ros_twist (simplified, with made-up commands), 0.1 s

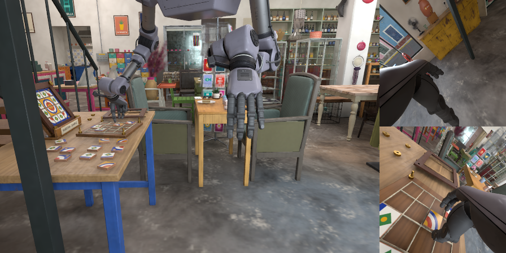R 9 -557 844, 0 0 -100, -87 -50 0, 57, tips 15 10 124, 24 82 125, 5 82 125, -11 40 66, -27 38 59. L 280 320 1005, 0 0 -100, -86 -50 0, 96, tips 15 12 123, 26 -105 124, 5 -106 125, -16 -106 122, -40 -102 103. Base. Camera 783 589 1162, -75 -61 -27, -63 78 -1

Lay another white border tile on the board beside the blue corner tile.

right_twist: {linear: {x: 0.183, y: 0.137, z: 0.020}, angular: {x: 0.00, y: 0.00, z: 0.05}}
right_gripper: {position: 0.057}
right_thumb: {thumb_x: 0.000, thumb_y: 0.000, thumb_z: 0.000}
right_index: {index_x: 0.000, index_y: 0.000, index_z: 0.000}
right_middle: {middle_x: 0.000, middle_y: 0.000, middle_z: 0.000}
right_ring: {ring_x: 0.000, ring_y: 0.000, ring_z: 0.000}
right_little: {little_x: 0.000, little_y: 0.000, little_z: 0.000}
left_twist: {linear: {x: 0.000, y: 0.000, z: 0.000}, angular: {x: 0.00, y: 0.00, z: 0.00}}
left_gripper: {position: 0.096}
left_thumb: {thumb_x: 0.000, thumb_y: 0.000, thumb_z: 0.000}
left_index: {index_x: 0.000, index_y: 0.000, index_z: 0.000}
left_middle: {middle_x: 0.000, middle_y: 0.000, middle_z: 0.000}
left_ring: {ring_x: 0.000, ring_y: 0.000, ring_z: 0.000}
left_little: {little_x: 0.000, little_y: 0.000, little_z: 0.000}
cmd_vel: {linear: {x: 0.000, y: 0.000}, angular: {z: 0.00}}
